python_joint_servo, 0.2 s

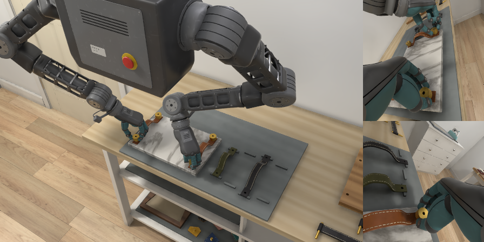R joints 38 23 -116 109 56 -96 -126, 72 -123 56, 0 0 -100, -61 -79 0, 19, tips 14 31 124, 24 63 126, 6 65 125, -10 43 56. L joints -36 56 -52 123 -21 -24 25, 69 132 56, 2 0 -100, -50 87 -1, 19, tips 16 -29 125, 24 -63 125, 6 -63 125, -10 -43 57. Torso joints 553. Base. Camera -665 -621 1094, 59 43 -69, 54 -84 -6
right.servo_j([0.663, 0.399, -2.025, 1.909, 0.984, -1.672, -2.203])
right.gripper.move(0.019)
right.move_thumb(0.014, 0.031, 0.124)
right.move_index(0.024, 0.063, 0.126)
right.move_middle(0.006, 0.065, 0.125)
right.move_ring(-0.010, 0.043, 0.056)
left.servo_j([-0.635, 0.977, -0.900, 2.150, -0.374, -0.423, 0.435])
left.gripper.move(0.019)
left.move_thumb(0.016, -0.029, 0.125)
left.move_index(0.024, -0.063, 0.125)
left.move_middle(0.006, -0.063, 0.125)
left.move_ring(-0.010, -0.043, 0.057)
torso.move(0.553)
base.move(0.000, 0.000, 0.000)

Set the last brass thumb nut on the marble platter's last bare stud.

right.servo_j([0.617, 0.501, -1.919, 1.926, 1.034, -1.569, -2.058])
right.gripper.move(0.004)
right.move_thumb(0.015, 0.040, 0.122)
right.move_index(0.024, 0.059, 0.124)
right.move_middle(0.006, 0.058, 0.122)
left.servo_j([-0.339, 1.070, -1.142, 2.150, 0.040, -0.394, -0.011])
left.gripper.move(0.004)
left.move_thumb(0.017, -0.042, 0.121)
left.move_index(0.023, -0.056, 0.123)
left.move_middle(0.006, -0.058, 0.123)
left.move_ring(-0.010, -0.043, 0.056)
